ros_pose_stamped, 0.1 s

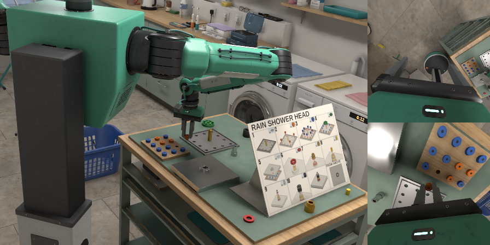R 481 -236 76, 0 0 -100, 6 100 0, 18. L 610 295 406, 0 0 -100, 0 -100 0, 110. Base. Camera -1070 -595 837, 89 22 -41, 27 -96 7
right_pose: {position: {x: 0.4807, y: -0.2362, z: 0.0760}, orientation: {x: -0.028, y: -1.000, z: 0.002, w: 0.000}}
right_gripper: {position: 0.0183}
left_pose: {position: {x: 0.6096, y: 0.2947, z: 0.4056}, orientation: {x: 1.000, y: 0.001, z: -0.001, w: 0.001}}
left_gripper: {position: 0.1100}
base: {forward: 0.0000, left: 0.0000, turn_left: 0.000}

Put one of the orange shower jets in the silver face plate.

right_pose: {position: {x: 0.5081, y: -0.2811, z: 0.0745}, orientation: {x: -0.028, y: -1.000, z: 0.002, w: 0.000}}
right_gripper: {position: 0.0000}
left_pose: {position: {x: 0.6100, y: 0.2942, z: 0.4056}, orientation: {x: 1.000, y: 0.001, z: -0.001, w: 0.001}}
